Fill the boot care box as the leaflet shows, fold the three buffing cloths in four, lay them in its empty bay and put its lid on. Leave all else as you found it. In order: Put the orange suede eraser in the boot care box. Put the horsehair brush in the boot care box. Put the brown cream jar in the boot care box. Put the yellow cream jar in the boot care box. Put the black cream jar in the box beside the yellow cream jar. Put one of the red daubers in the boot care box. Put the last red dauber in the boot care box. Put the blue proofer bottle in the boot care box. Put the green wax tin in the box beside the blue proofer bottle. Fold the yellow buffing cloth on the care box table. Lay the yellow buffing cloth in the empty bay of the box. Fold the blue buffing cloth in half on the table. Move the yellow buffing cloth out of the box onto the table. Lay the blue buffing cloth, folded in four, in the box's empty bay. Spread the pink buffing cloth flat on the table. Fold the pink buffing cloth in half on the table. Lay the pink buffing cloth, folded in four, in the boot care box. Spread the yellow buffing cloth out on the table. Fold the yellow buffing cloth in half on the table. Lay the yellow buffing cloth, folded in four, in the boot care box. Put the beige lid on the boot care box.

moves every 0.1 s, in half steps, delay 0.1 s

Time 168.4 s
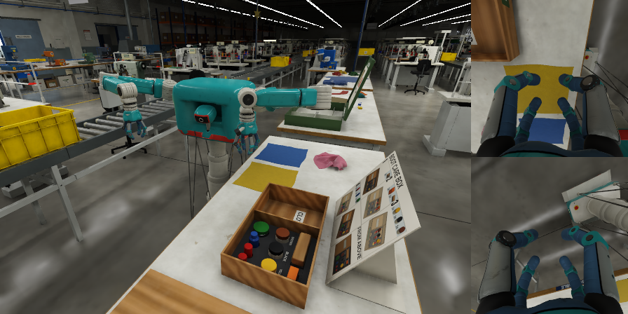C526 R378602535500600500599500489048t500470623i531500623m500531623r469500623e333546592 L511600481500600500405500468040t500527623i526500623m500473623r473500623e583549493

B501500515
B501500524
L503498505 B502501530
B503502535
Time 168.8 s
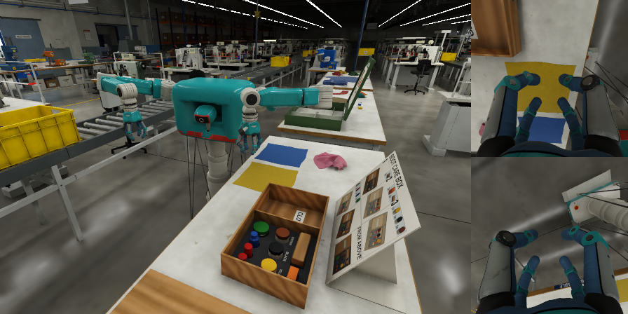C526 R380602530500600500600500495048t500470623i531500623m500531623r469500623e332546584 L516600484500600500407500463040t500527623i526500623m500473623r473500623e587549499

R500498498 L502498500 B503503541
B503504547
B504505551
R502498500 B504507554
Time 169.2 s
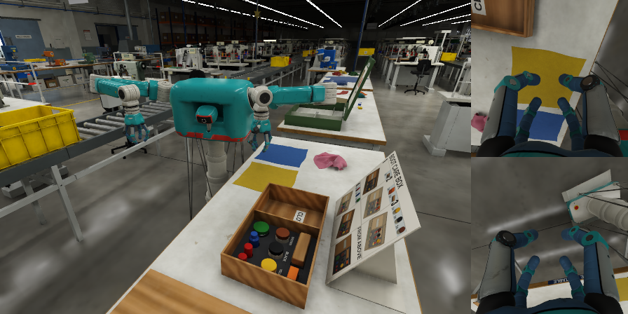C526 R388602517500600500600500508048t500470623i531500623m500531623r469500623e333546563 L529600490500600500413500450040t500527623i526500623m500473623r473500623e597549515

B504508559
B504510563
B505512564
B505514566
